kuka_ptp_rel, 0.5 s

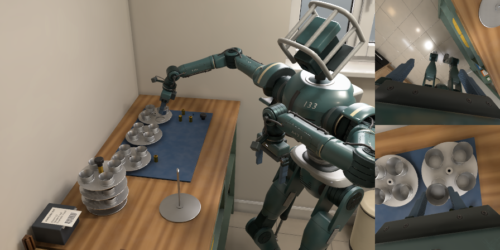R joints 70 96 -83 77 -93 61 20, 361 -698 92, 25 -21 -95, -60 -80 1, 51. L joints 108 42 -88 126 109 -93 84, 329 126 235, 0 0 -100, 0 -100 0, 110. Torso joints 417. Base. Camera 1015 917 1021, -38 -77 -51, -89 46 -4

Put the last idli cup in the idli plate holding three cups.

R: PTP_REL {A1 -0.12, A2 -2.66, A3 0.11, A4 -4.74, A5 0.99, A6 -0.22, A7 -2.65}
R: GRIP(42.3)
L: PTP_REL {A1 -0.01, A2 -0.06, A3 -0.01, A4 -0.06, A5 -0.01, A6 -0.01, A7 -0.01}
